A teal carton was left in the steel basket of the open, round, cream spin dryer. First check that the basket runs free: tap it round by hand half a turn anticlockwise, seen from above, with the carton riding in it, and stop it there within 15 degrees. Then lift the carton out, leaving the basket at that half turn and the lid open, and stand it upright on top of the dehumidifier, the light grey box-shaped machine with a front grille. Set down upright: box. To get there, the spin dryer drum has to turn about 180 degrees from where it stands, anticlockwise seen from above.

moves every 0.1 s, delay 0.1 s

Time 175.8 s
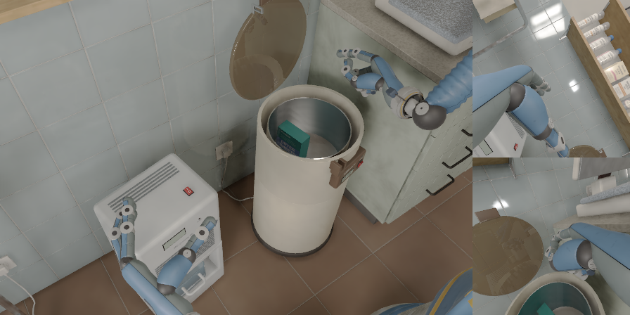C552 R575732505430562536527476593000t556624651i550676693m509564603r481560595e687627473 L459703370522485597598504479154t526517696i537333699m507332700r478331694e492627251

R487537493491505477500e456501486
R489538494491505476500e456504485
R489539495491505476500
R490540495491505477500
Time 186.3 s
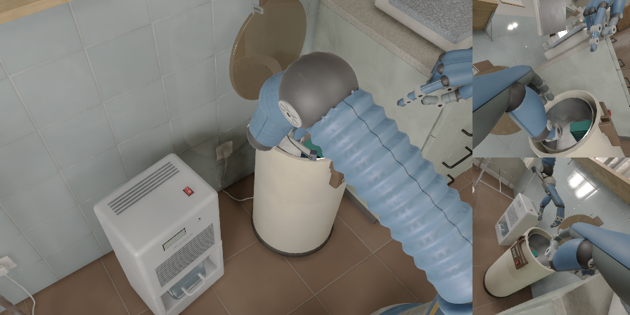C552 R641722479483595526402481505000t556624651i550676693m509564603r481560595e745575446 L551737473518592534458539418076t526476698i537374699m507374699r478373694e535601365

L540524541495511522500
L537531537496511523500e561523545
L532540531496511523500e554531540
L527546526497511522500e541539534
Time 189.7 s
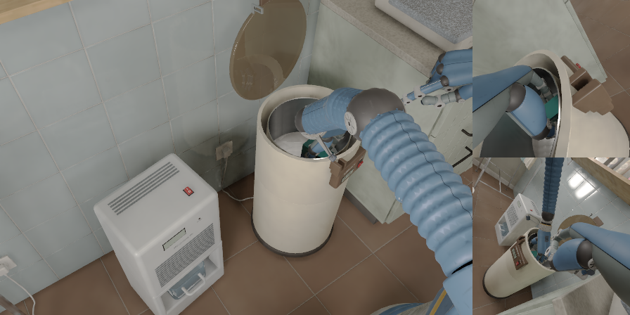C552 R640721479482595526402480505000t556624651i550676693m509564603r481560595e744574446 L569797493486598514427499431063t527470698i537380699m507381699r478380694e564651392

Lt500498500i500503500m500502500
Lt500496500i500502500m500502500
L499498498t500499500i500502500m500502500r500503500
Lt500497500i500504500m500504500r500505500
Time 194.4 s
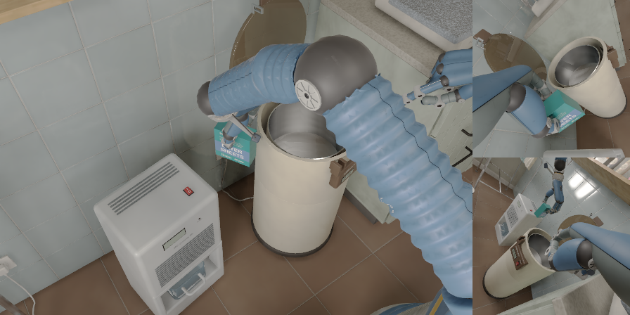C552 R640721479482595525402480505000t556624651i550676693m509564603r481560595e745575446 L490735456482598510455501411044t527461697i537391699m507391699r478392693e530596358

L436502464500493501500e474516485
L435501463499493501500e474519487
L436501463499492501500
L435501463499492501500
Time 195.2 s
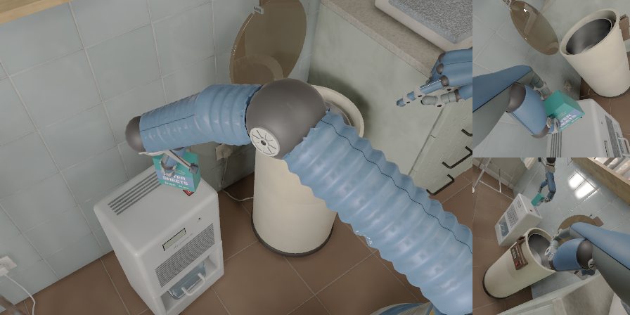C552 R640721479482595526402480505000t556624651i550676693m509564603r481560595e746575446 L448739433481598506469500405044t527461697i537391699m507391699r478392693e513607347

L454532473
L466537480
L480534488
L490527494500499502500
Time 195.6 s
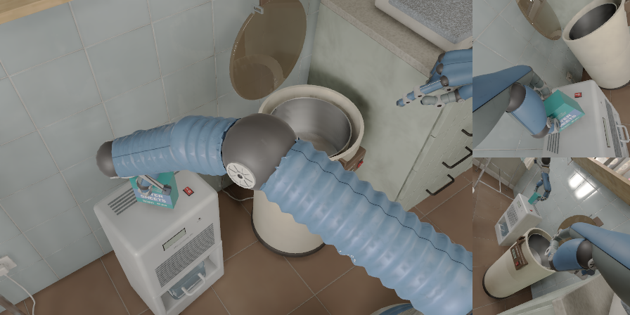C552 R640721479482595526402480505000t556624651i550676693m509564603r481560595e746575446 L435750425482598506472500404044t527461697i537391699m507391699r478392693e506620345

L497515497
hold
hold
hold
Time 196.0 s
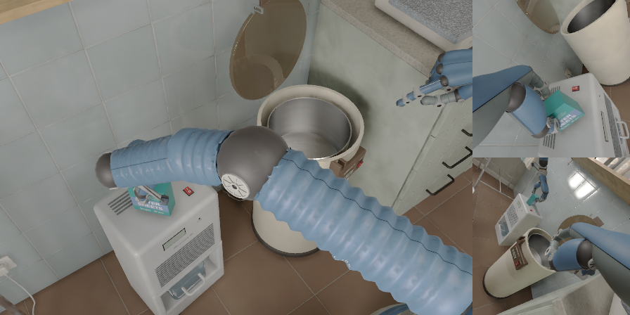C552 R640721479482595526402481505000t556624651i550676693m509564603r481560595e745575446 L434755425480598505473500404044t527461697i537391699m507391699r478392693e506623345

L501498500t498486497
hold
L501499500
L501501499
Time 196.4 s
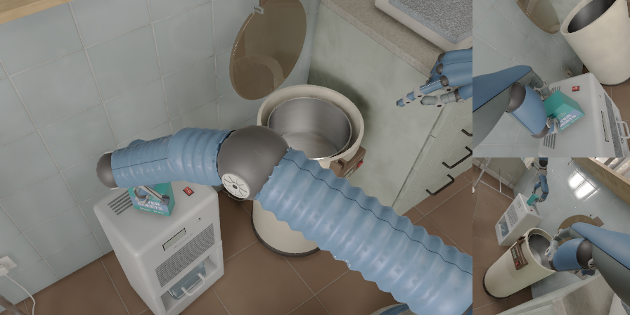C552 R640721479483595526402481505000t556624651i550676693m509564603r481560595e745575446 L434755425480598505473500404044t526461697i537391699m507391699r478392693e506623345

L501503499
L501505499
L501506499
L501506499
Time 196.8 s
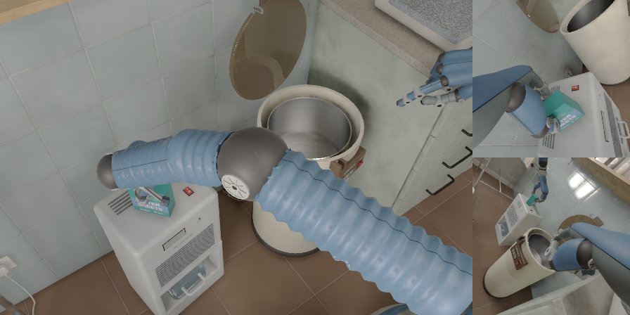C552 R640721479482595526402481505000t556624651i550676693m509564603r481560595e745575446 L434756425480598505473500404044t526461697i537391699m507391699r478392693e505625345

L502498499
hold
hold
hold
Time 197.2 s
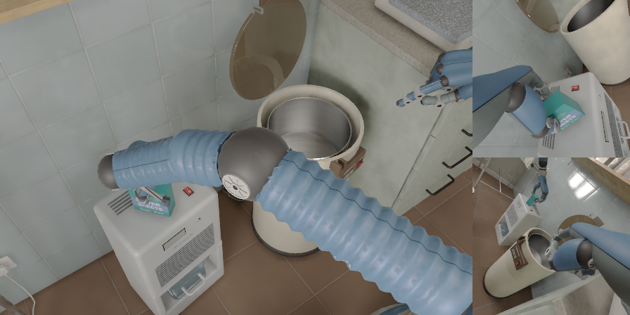C552 R640721479483595525402481505000t556624651i550676693m509564603r481560595e745575446 L434756425480598505473500404044t526461697i537391699m507391699r478392693e506624345

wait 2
Lt500491498i500505499m500503499r500501500
Lt500499500i500501500m500501500r500501500
Lt500501500i500499500m500499500r500499500
Lt500502500i500497500m500497500r500497500
Lt500503500i500496500m500496500r500496500
Lt500506500i500494500m500492500r500491500
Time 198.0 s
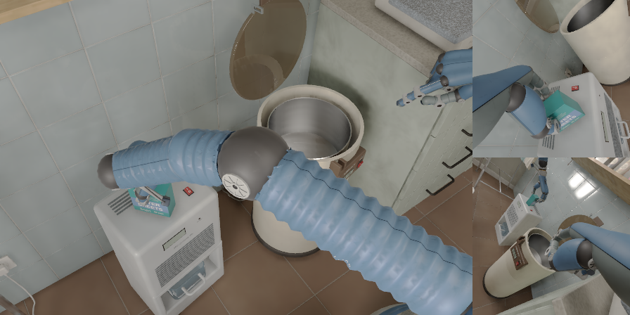C552 R640721479482595526402481505000t556624651i550676693m509564603r481560595e745575446 L434756425480598505473500404051t526464698i537388699m507388699r478389694e506624345

Lt500505500i500494500r500492500
hold
Lr500498500
hold
L500494499t500506500i500493500m500493500r500493500
L501485499t500515500i500485500m500485500r500485500
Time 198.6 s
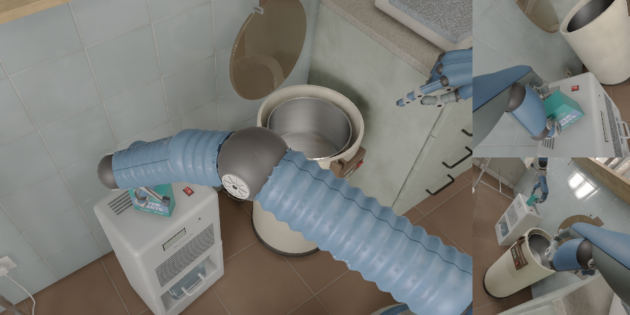C552 R640721479482595526402481505000t556624651i550676693m509564603r481560595e745575446 L434756425480598505473500404062t526469698i537381699m507381699r478380694e506624345

L501472499t500522500i500478500m500479500r500481500
L501458499m500484500r500484500
L503447497501500501500e508469496
L507441492504500502500r500496500
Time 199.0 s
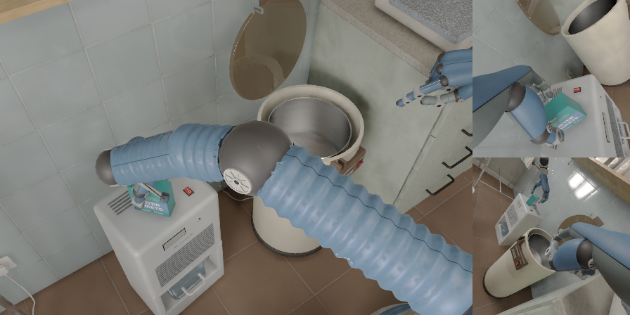C552 R640721479483595526402481505000t556624651i550676693m509564603r481560595e745575446 L434748425480598506473500404106t526491698i537359700m507359699r478359694e507616344

L515443485507500503500i500499500
L525450474510500504500
L535460466510501505500e495449436
L541470462510501504500e490460425
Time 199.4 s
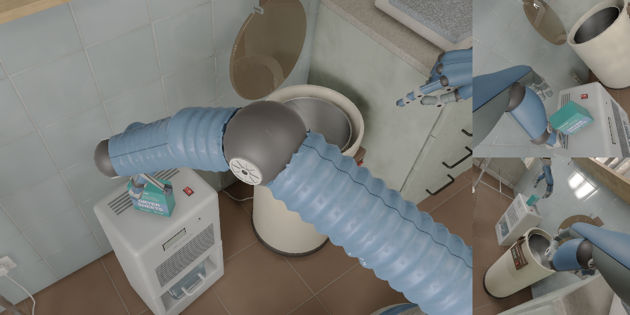C552 R640721479482595525402481505000t556624651i550676693m509564603r481560595e746575446 L438731421475596514473507404109t526493698i537358699m507358699r478357694e508596328

L541478465509502503500
L535484470508502502500
L526489478
L515493487503501499500
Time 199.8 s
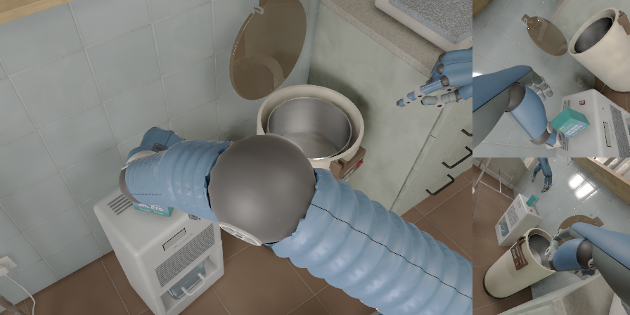C552 R640721479482595525402480505000t556624651i550676693m509564603r481560595e746576446 L451723410469592524472515405109t526493698i537358699m507358699r478357694e504589302

hold
hold
hold
L501499499
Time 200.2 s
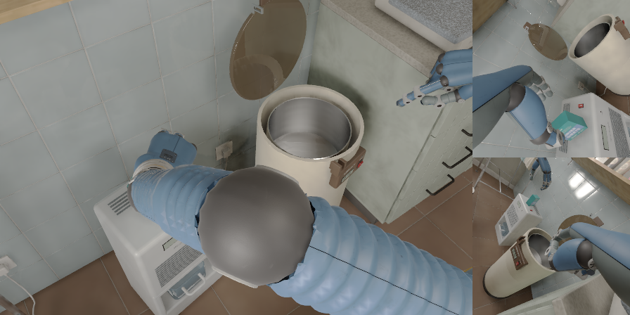C552 R640721479483595525402481505000t556624651i550676693m509564603r481560595e746575446 L453722409470592526471517406109t526493698i537358699m507358699r478357694e504588300

hold
hold
hold
hold
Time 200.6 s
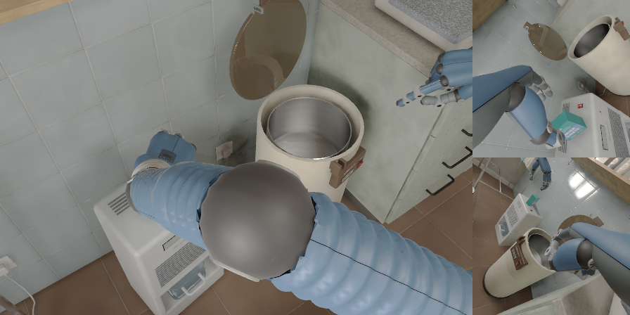C552 R640721479482595526402481505000t556624651i550676693m509564603r481560595e745575446 L453722408470592526471517406109t526493698i537358699m507358699r478357694e504588300

hold
hold
hold
hold
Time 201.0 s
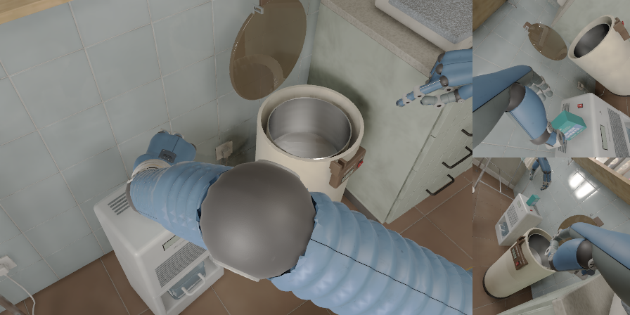C552 R640721479482595526402481505000t556624651i550676693m509564603r481560595e745575446 L453722408471592525471517406109t526493698i537358699m507358699r478357694e504588300

hold
hold
hold
hold
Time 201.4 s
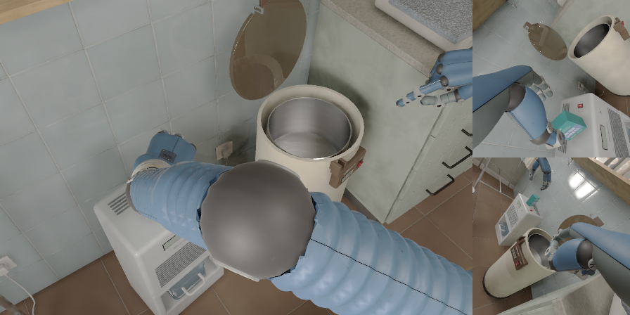C552 R640721479482595526402481505000t556624651i550676693m509564603r481560595e745575446 L453722408471592525471517406109t526493698i537358699m507358699r478357694e504588300

done
